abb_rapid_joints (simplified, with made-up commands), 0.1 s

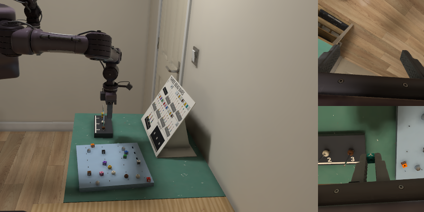R joints 92 40 -110 93 -71 0 -13, 494 -200 131, 0 0 -100, -41 -91 0, 13. L joints 3 122 0 127 -72 27 131, 350 374 320, 0 0 -100, 0 100 0, 110. Torso joints 807. Base. Camera -267 -1477 764, 59 72 -36, 79 -61 8
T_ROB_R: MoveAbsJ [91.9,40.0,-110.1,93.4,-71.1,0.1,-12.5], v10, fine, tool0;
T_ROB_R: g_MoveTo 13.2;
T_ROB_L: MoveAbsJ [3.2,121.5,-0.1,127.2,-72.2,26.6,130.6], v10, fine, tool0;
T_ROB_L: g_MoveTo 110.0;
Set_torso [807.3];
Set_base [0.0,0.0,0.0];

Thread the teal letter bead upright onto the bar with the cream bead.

T_ROB_R: MoveAbsJ [93.9,30.6,-110.9,88.5,-71.3,3.6,-7.4], v400, fine, tool0;
T_ROB_R: g_MoveTo 0.2;
T_ROB_L: MoveAbsJ [3.1,121.3,-0.5,127.3,-71.9,26.1,130.6], v20, fine, tool0;
Set_torso [810.3];
Set_base [-0.1,-0.1,0.0];
